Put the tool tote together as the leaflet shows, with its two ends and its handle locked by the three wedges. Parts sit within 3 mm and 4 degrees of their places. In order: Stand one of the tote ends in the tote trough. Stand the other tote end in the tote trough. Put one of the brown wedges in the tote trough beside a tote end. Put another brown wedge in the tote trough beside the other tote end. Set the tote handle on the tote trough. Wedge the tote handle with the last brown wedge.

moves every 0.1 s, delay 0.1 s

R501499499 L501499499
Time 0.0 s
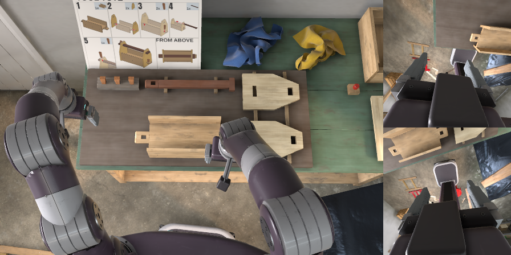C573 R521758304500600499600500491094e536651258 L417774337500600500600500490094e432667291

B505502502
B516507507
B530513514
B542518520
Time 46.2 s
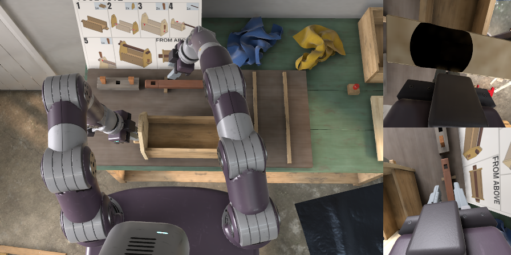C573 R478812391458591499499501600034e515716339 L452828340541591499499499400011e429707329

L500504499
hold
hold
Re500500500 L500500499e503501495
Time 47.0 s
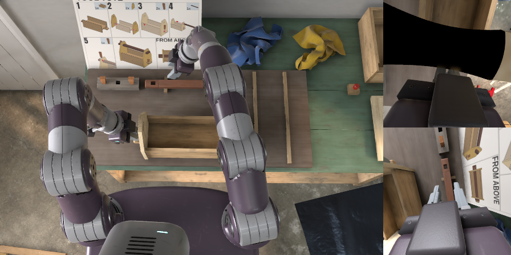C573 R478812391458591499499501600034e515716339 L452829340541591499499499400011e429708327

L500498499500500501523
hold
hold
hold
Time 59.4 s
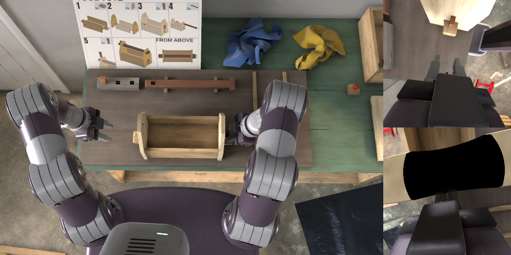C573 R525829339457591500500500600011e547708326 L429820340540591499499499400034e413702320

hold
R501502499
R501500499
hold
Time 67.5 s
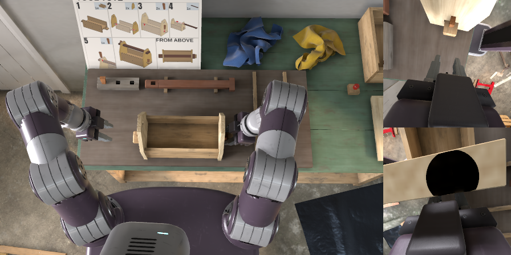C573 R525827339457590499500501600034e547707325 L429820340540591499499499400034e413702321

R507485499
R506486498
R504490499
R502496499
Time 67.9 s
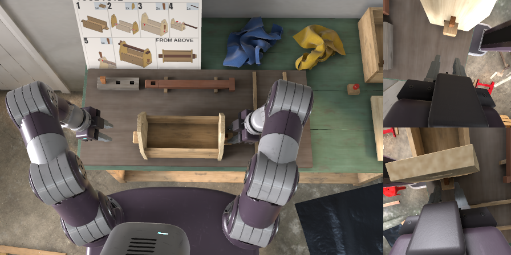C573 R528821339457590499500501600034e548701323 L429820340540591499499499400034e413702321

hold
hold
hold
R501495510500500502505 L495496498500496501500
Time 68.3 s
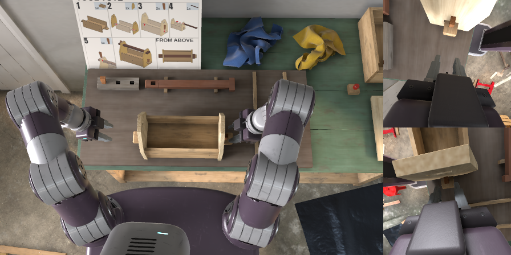C573 R528821339457590499500501600034e549701323 L429820340540591499499499400034e413702321

R502490522501500504516 L490492497499492502500
R503488535501500505500 L485489496498488502500
R503489544500500506511 L482487496497485503500
R504492550500500508500 L479486496496483504500
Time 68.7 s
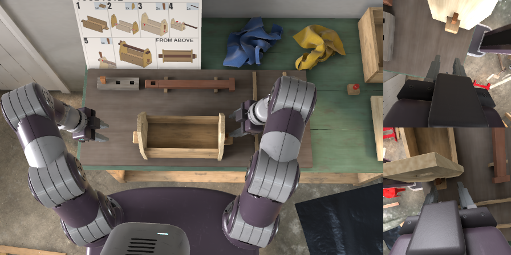C573 R528817350452588499500501600061e550702327 L424817339538592503513498401034e411697317

R505497552501500508507 L478485495496483504500
R505503552501500508500 L478485495496483504500
R505509550501500508500 L478485494496483504500
R505515547502500507500 L479485494496482504500
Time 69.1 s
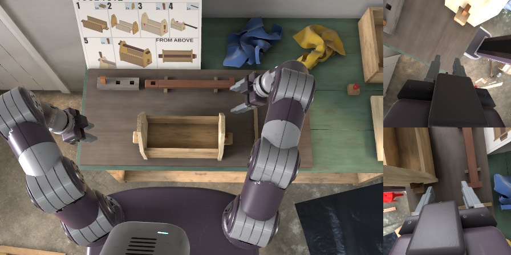C573 R530816370444583498499502600068e552711334 L416811337532594506535494406034e409692313

R504520543502501507500 L478485495496482504500
R502522533502501505500 L478485495496483504500
R501523521501501503500 L478486494496483504500
R500519510501501502500 L478486493496483504500
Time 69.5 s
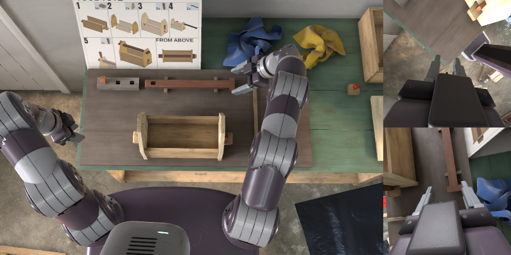C573 R531824388437577498499502600068e554731341 L407805336525596509558492419034e407686307

R500514503 L478486494496483504500
R500507500 L482488495496486503500
L487491496497490502500
L493495498499495501500
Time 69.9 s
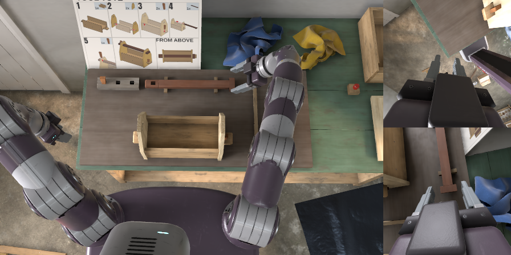C573 R531831390435576499499501600068e555741341 L397799333518598509577491437034e406681303

hold
L500499499
hold
hold
R500504499
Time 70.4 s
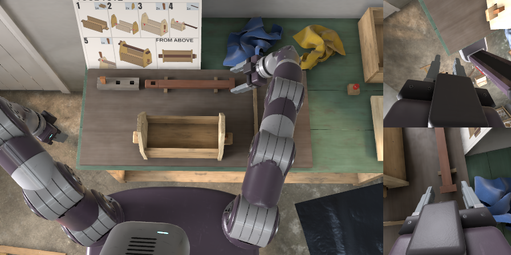C573 R531831390435576499499501600068e555741341 L396799333517598509579491439034e406681303

R500510499
R500515498
R500516499501501499500
R500514499
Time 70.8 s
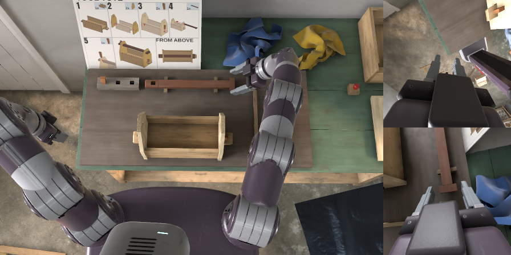C573 R531835390435576499499501600068e554745341 L396799333517598509579491439034e406681303

R500511499
R500508498
R500505498
hold
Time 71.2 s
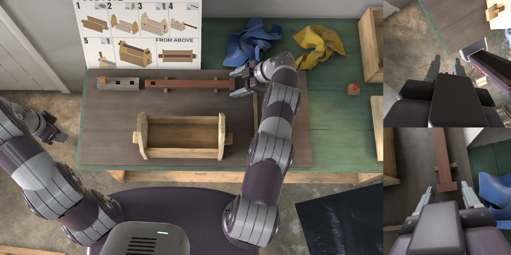C573 R531840390436577500500500600068e554749341 L396799333517598509579491439034e406681303

hold
R500499499500500500460
R500499499500500500460
R500499499500500500460
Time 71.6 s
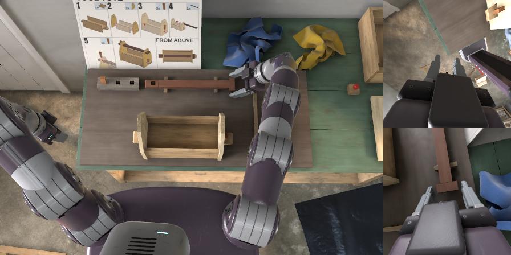C573 R531841390436577500500500600060e554750341 L396799333517598509579491439034e406681303

R500499499500500500490
R501499499500500500490
R500499499500500500490
R500499499
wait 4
R501493499 L499500503501496501500
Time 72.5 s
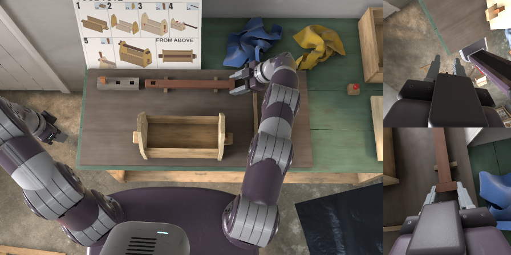C573 R531841390436577500500500600047e554750341 L396799333517598509579491439034e406681303

R503486498 L497501508502491502500
R510479496 L494502512504487502500
R519475492 L492502514505484503500
R530473487 L490501516506483504500
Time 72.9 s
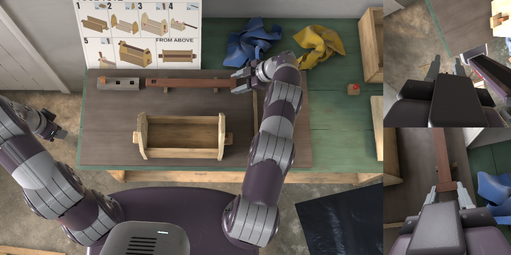C573 R533836390436577500500500600047e555745341 L395799336514598513585495448034e406681303

R539472484 L489501517506482504500
R544473482 L488501516505482504500
R545474481 L486501516505482504500
R545475480 L484500516505481505500
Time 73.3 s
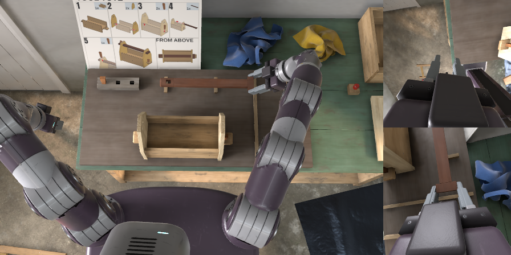C573 R548825384436577500500500600047e564734337 L390800343504597523596503472034e407683305

R545475479 L484500515505481505500
R546475478 L483500515505482505500
R545476477 L482500514505482505500
R544477476 L482499514505482505500
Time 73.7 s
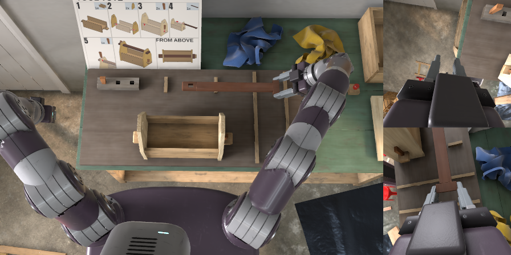C573 R567815377436577500500500600047e575728331 L383801350490595528599510500034e407685307

R544478475 L482499514504482505500
R543479472 L482499513504481504500
R542481470 L483499513504481504500
R540483466 L484499513504482505500
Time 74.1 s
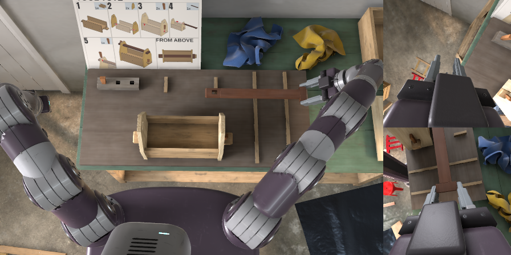C573 R588805366436577500500500600047e587724322 L374801357474592529594516531034e406687313

R536487462 L485499513504482505500
R530492458500500501500 L486499513505481504500
R522498455 L487499513505481503500
R509504459 L489500514504481503500
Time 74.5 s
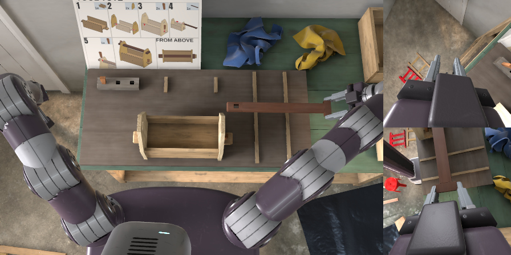C573 R601801353435576501500500600047e593723314 L369801362463589526583519553034e406689318

R498506467 L491501514504482503500
R492505480 L494502515504482502500
R490503491 L497502515504482502500
R493501497 L500502513504485501500
